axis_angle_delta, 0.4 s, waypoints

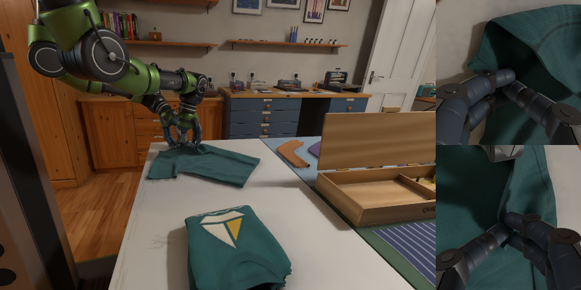R 438 126 49, 25 30 -92, 76 52 38, 0, tips 0 -7 146, 12 5 147, -12 4 148. L 380 203 16, 20 -24 -95, 62 -72 31, 0, tips 0 3 144, 12 -2 145, -12 -2 146. Base. Camera 283 -655 362, 29 88 -37, 95 -30 3

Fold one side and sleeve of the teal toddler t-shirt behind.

right position: -1.2 -0.4 1.7; rotation: 0.06 -0.17 -0.98 3.3; thumb: 0.0 1.4 -0.7; index: 0.0 -1.1 -0.5; middle: 0.0 -1.2 -0.6
left position: 0.0 0.0 -0.2; rotation: -0.07 1.00 0.04 0.1; thumb: 0.0 -0.9 -0.5; index: 0.0 0.7 -0.3; middle: 0.0 0.8 -0.3
base: 0.0 0.0 0.0
